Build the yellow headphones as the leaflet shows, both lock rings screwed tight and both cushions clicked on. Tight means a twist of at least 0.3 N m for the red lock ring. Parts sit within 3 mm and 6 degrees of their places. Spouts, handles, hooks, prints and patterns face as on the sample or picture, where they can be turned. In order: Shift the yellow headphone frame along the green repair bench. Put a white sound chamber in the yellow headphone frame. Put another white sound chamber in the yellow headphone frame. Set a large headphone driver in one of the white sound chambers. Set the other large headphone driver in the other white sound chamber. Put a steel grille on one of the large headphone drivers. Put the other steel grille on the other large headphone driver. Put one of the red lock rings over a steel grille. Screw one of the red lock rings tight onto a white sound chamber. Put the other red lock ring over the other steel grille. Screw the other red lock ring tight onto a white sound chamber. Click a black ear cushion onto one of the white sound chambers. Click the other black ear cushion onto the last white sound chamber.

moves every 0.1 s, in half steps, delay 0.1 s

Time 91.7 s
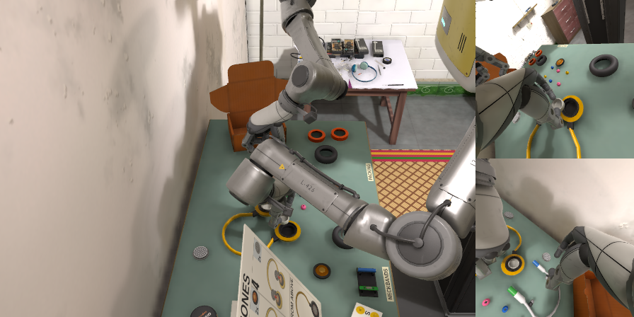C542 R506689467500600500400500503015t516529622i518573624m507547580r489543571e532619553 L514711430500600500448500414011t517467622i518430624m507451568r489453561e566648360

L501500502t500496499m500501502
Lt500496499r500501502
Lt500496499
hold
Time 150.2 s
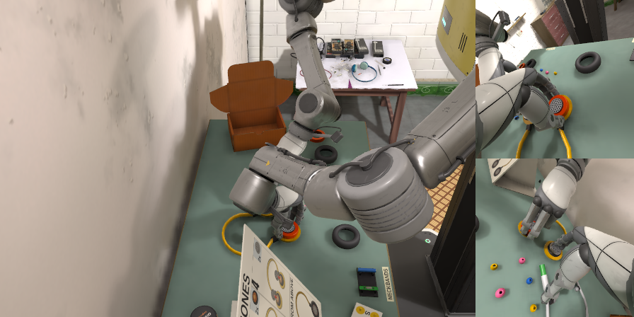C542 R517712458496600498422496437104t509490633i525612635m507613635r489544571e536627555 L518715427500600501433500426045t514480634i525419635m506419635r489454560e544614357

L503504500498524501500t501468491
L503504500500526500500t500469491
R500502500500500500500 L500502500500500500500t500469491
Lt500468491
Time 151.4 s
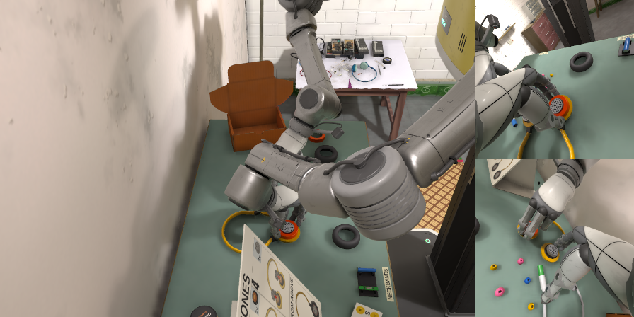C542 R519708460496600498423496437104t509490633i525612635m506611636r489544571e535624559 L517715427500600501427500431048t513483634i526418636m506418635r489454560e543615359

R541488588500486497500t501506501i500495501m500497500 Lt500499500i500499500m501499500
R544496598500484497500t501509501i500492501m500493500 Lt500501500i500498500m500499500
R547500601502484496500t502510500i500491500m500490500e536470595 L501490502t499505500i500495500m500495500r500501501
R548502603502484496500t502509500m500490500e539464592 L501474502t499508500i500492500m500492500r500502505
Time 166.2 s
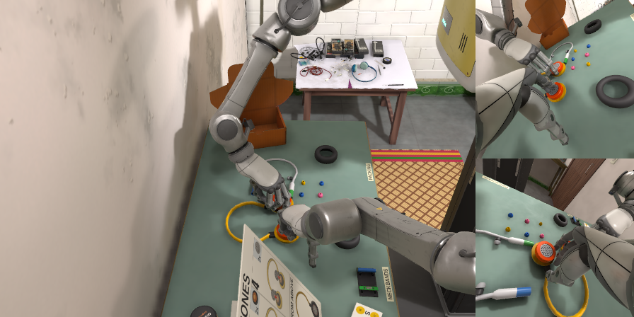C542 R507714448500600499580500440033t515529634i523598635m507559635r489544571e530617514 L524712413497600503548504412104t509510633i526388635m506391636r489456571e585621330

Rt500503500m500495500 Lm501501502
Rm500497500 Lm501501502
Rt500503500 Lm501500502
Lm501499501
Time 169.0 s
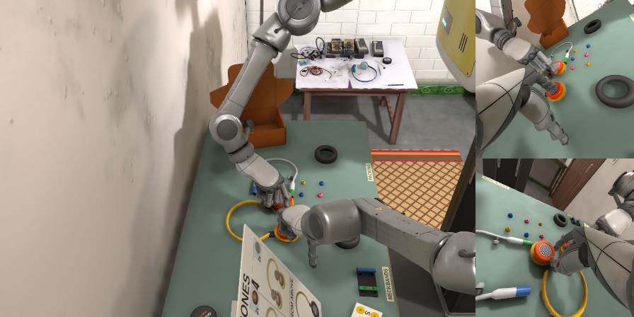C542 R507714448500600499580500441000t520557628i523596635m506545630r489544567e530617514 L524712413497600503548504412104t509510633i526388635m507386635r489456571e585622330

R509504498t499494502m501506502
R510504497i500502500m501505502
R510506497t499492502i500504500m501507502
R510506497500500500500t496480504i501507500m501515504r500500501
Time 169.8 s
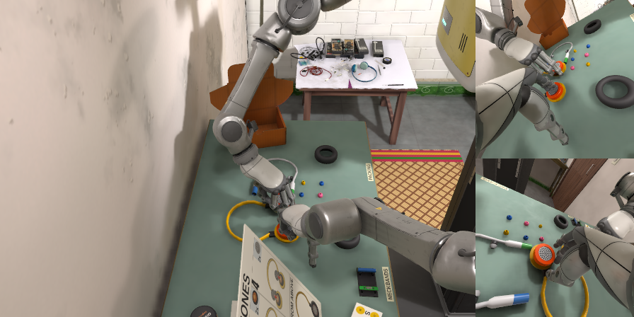C542 R509715447500600500581500441057t513518634i525611635m508573635r489544570e530616513 L524712414497600503548504412104t509510633i526388635m507387635r489456571e584622330

Rm499514500
R507502505
R512502508
R515500509
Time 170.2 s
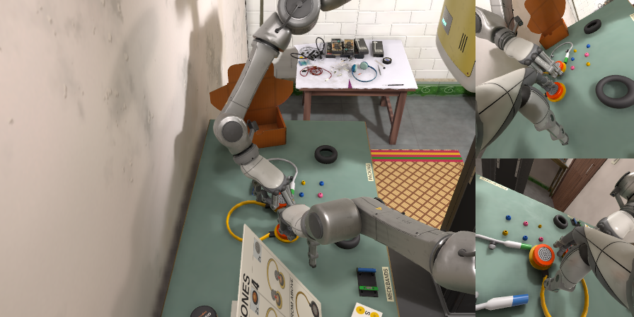C542 R511715448500600500581500441071t512511634i525608636m507590635r489544571e529616515 L524712413497600503548504412104t509510633i526388635m507388635r489456571e585622330

R515500509
R516500510
R516502510
R513502510 Lm500509503
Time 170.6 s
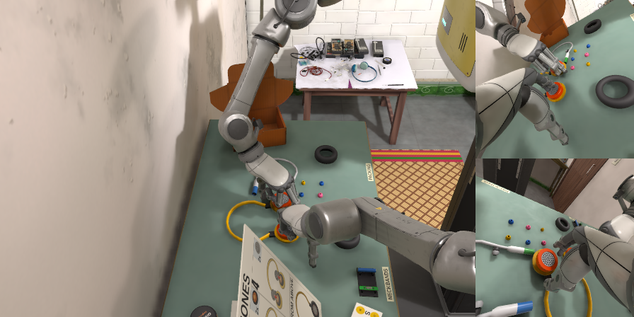C542 R514714449500600500581500441071t512511634i525608636m507590635r489544571e528613518 L524712413497600503548504412104t509510633i526388635m507388635r489456571e585622330

R512502508i500504499
Ri500503499
Ri500501499
hold
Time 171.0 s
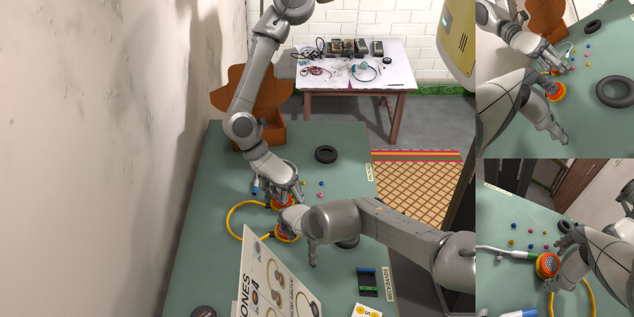C542 R515714450500600500581500441073t512511634i525610636m507590635r489544571e528613519 L524712413497600503548504412104t509510633i526388635m507388636r489456571e585622330

Ri500498500
Ri500498500
Ri500498500 Lm500508502
Ri500498500
Ri500498500
Ri500497500
Ri500497500
Ri500497500
R500502503
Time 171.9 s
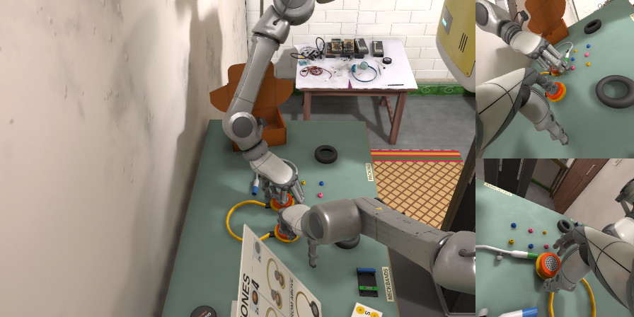C542 R515714450500600500581500441069t512511634i525602635m507590635r489544571e528613519 L524712413497600503548504412104t509510633i526388635m507388636r489456571e585622330

Ri500498500
Ri500497500 Lm500507502
hold
Ri501500500
R503502503t501503500i500497500m500497500
R502502506t501504500i500495500m500496500
R502502506500502500500t501504500m500495500
R501502502500504500500t501504500i500495500m500496500 Lm501507501
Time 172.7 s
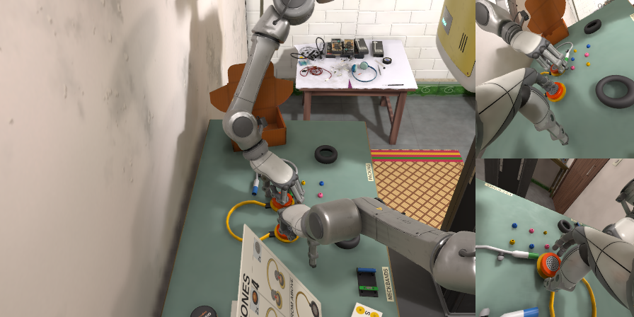C542 R515714451500600500581500441061t513514634i525596635m507587635r489544571e528613520 L524712413497600503548504412104t509510633i526388635m507388635r489456571e585622330

R501500502500504500500t501504500i500495500m500496500
R501500502i500495500m500496500
R501502502500502500500t500503500i500495500m500501500 Lm500507502
Rt500503500i500495500m500501500
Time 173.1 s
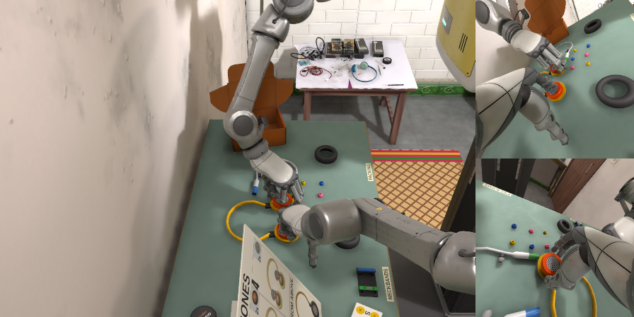C542 R516714451500600500579500439052t513518634i525589635m507584635r489544571e527612521 L524713413497600503548504412104t509510633i526388635m507387635r489456571e585622330

Rt501503500i500495500
Rt500499500i500495500
R501502502500508500500i500495500 Lm500507503
R501502502500520500500t500506500i500497500m500497500
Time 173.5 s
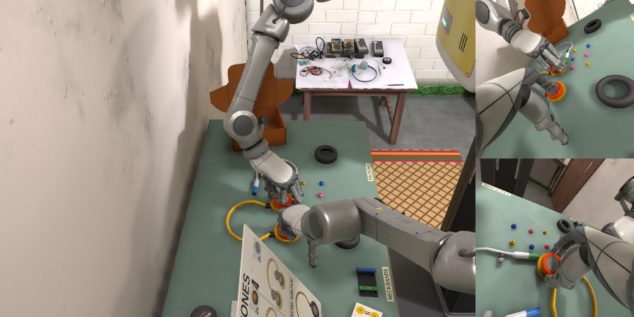C542 R516714451500600500578500438050t513519634i525584636m507585635r489544571e527612522 L524713413497600503548504412104t509510633i526388635m507387635r489456571e585622330

R500502500500540500500t501519497i499492499m500491498r500500497
R500502500500562500500t502529493i499487498m500486497
R501502502498580501500t502530492i498485497m500486496r500500497
R503500500498592501500t503531491i498483496m500485496r500500497
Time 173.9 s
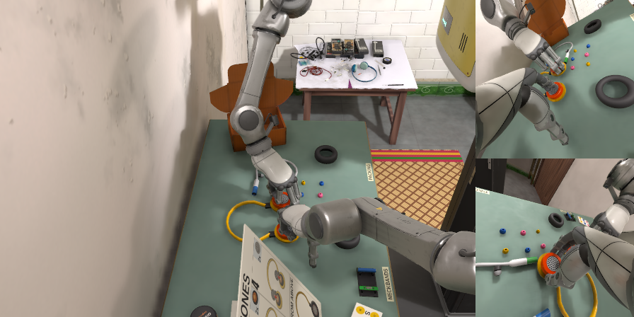C542 R516715451500600501551501414045t514521634i526583635m507583635r489544568e526610533 L524712413497600503548504412104t509510633i526388635m507387635r489456571e585622330

R502500499498596501500t503531491r500500497
R502500499498598501500t503532491r500501497
R500500497498600501500t503532491i498484497r500501497
R500500497498600501500t503532491r500501497
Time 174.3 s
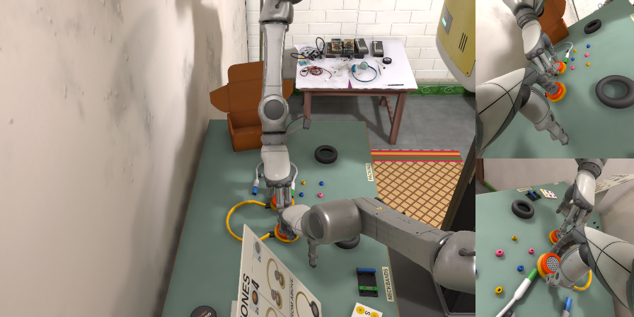C542 R516715451500600500481500402045t514521634i526582635m507582635r489544565e525606539 L524712413497600503548504412104t509510633i526388635m507387635r489456571e585622330

R500500497498598501500t503533490i498485497r500501497
R500500497500598500500t503533490e504522471
R500500497501598502500t503533490r500501498e507530458
R500502497501598502500t503532491e512542451
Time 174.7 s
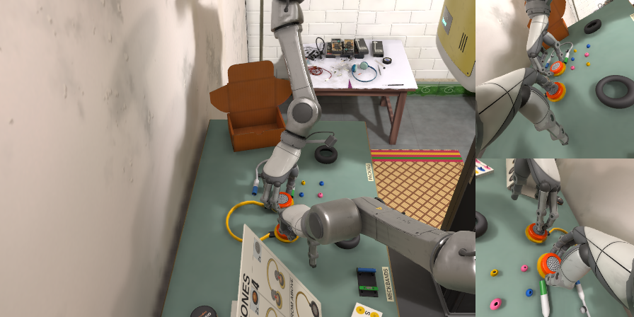C542 R516715451501600499419501441045t514521634i526582635m507582635r489546561e526611534 L524712413497600503548504412104t509510633i526388635m507387635r489456571e585622330

R500502497501594502500t503532491r500501499
R500500497501584502500t503532491e519548451
R500500497501566502500t503532491
R500500497501546502500t503532491 Lm500507502
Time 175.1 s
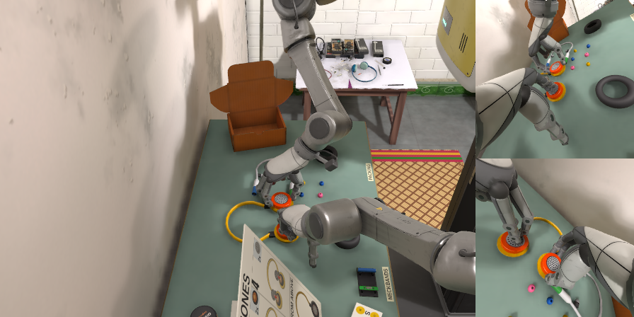C542 R516715451501600499400501508045t514521634i526582635m507582635r489547560e530620526 L524712413497600503548504412104t509510633i526388635m507387635r489456571e585622330

R497500497501526502500t503532491
R489500496501510502500t503532491
R483500496t503532491
R482500494t503532491
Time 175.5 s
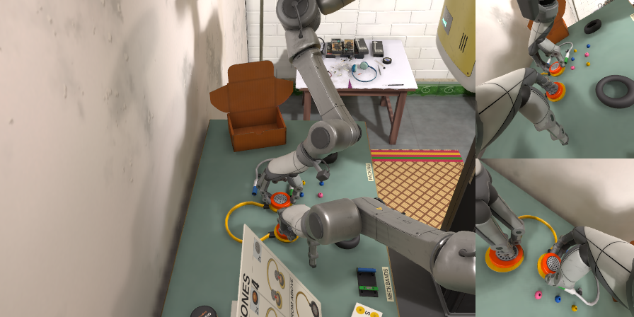C542 R514715451500600500402500520045t514521634i526582635m507582635r489547560e531623523 L524712413497600503548504412104t509510633i526388635m506387635r489456571e585622330

R485500494500500500500t503532491
R485500494t503532491e496490493
R489500496t503532491
Rt503532491 Lm502508502
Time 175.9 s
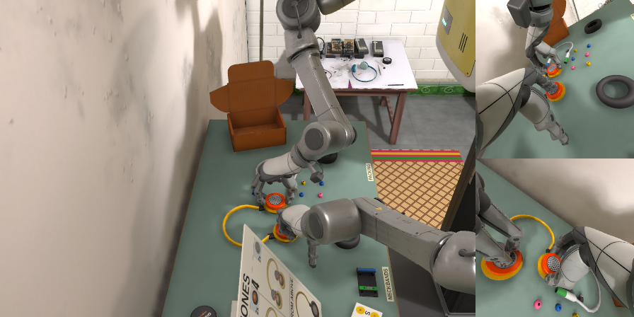C542 R511715450500600500402500520045t514521634i526582635m507582635r489547560e531622522 L524712413497600503548504412104t509510633i526388635m505387635r489456571e585622330

Rt503532491
Rt503532491
Rt503532491 Lm502508502
Rt503532491
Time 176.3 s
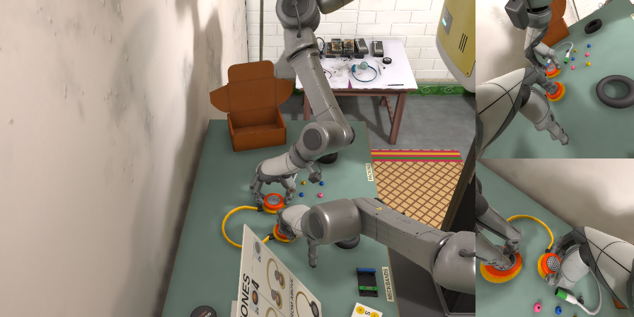C542 R511715450500600500402500520045t514521634i526582635m507582635r489547560e531622522 L524712413497600503548504412104t509510633i526388635m506387635r489456571e585622330

Rt503531491
R499500498500498500500t501515497i499493499m500493498 Lm502509502
R499500498500494500500t500499500i500501500m500499500
Rm500501500
Ri500501500
R502502499500490500500t500501500i500501500m500501500
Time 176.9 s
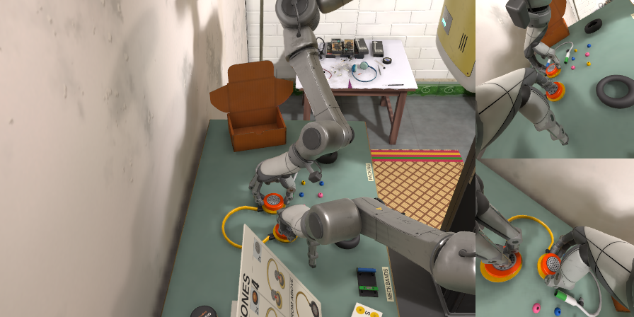C542 R510715450500600500402500518049t513518634i526583635m507584635r489547560e530621522 L524712413497600503548504413104t509510633i526388635m507387635r489456571e585622330

R501502502500478500500t500500499i500502500m500502500 Lm502509501
R501502502500462500500t499496500i500505500m500505500r500499501
R501502502498442501500t499491500i500508500m500509500r500498505e484464531
R500500503498422501500i500506500m500506500r501497507 Lm502510502
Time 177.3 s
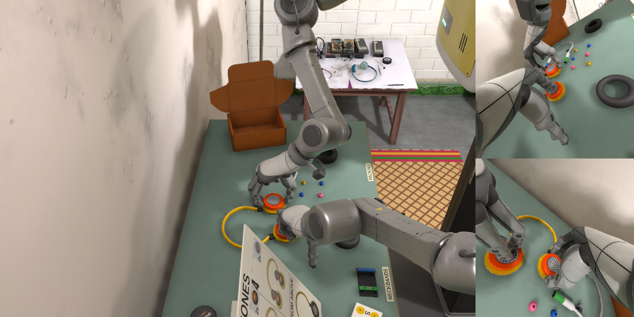C542 R510715449500600500400500496055t513516634i526587635m507587635r489546561e528617527 L524713413497600503548504413104t509510633i526388635m507386634r489456571e585622330

R503500503499408498500t500497500i499502500m500502500r500498507e482450548
R503502503499400498500m500498500r500499506 Lm501509503
R501502504499398498500e490462542
R501502504499398498500t500501500i500499500m500499500 Lm500508503
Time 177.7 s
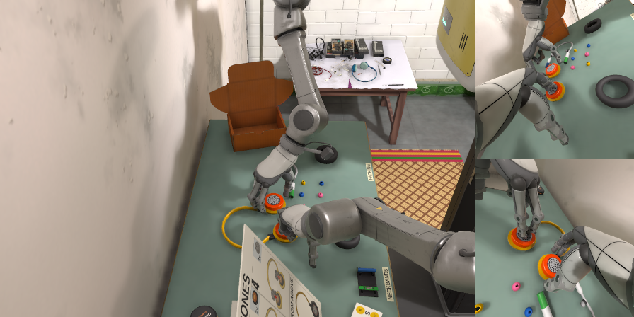C542 R511715449499600500425499434064t512511634i525591635m507591635r489543570e526608535 L524713413497600503548504412104t509510633i526388635m508388635r489456571e585622330

R501502504499396498500r500500501
R501502504499396498500 Lm500507503
R499500506499398498500
R498500504500398497500 Lm500506503
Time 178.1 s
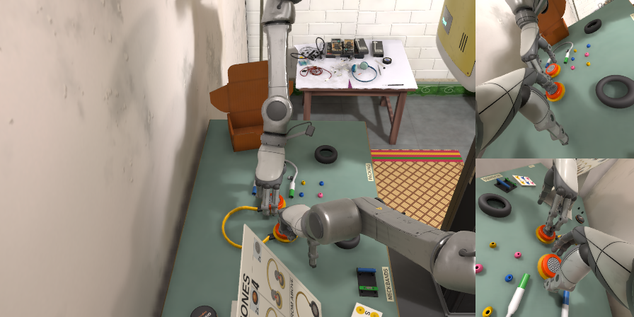C542 R511715450499600500492500400063t512511634i526590635m507590635r489543571e526608537 L524712413497600503548504412104t509510633i526388635m508389635r489456571e585622330

R500502503502398499500
R500502500500404500500t501503500i500497500m500497500 Lm499505502
R500502500500418497500t500508500i500496500m500496500r500500499
R498500501500436497500t500501500i500499500m500499500r500500501
